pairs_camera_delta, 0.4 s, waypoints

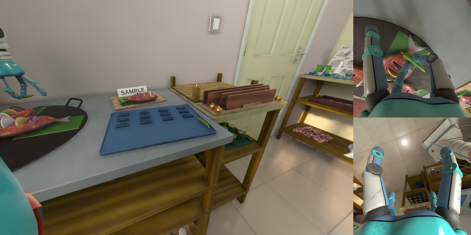R 434 -9 -188, 0 89 45, -77 -29 57, 126, tips 0 -73 123, 72 0 123, 0 72 123, -72 0 123. L -610 -86 510, 1 89 46, -25 -44 86, 6, tips 0 11 122, 81 0 120, 0 -9 122, -76 0 121. Base. Head 40 27. Camera 220, 0 -89 -45

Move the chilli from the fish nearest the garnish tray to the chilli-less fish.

R: position x=+0 y=+0 z=+0 index index_x=+0 index_y=+0 index_z=+0 | L: position x=-14 y=+27 z=+19 rotation rx=-0.1 ry=-9.7 rz=-4.1 grip=-6 thumb thumb_x=+0 thumb_y=-8 thumb_z=-4 index index_x=-2 index_y=+0 index_z=+1 middle middle_x=+0 middle_y=+10 middle_z=-5 ring ring_x=+0 ring_y=+0 ring_z=+0 | base forward=+0 left=+0 turn_left=+0.0
